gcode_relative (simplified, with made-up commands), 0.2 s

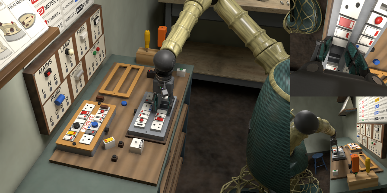R 567 -23 82, 0 1 -100, 100 2 0, 52. Camera 329 1011 965, 23 -75 -62, -96 -29 -1

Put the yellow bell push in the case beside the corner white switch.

G91 G1 X1.5 Y1.6 Z19.1 A0.1 B0.1 C0.5 S48.9
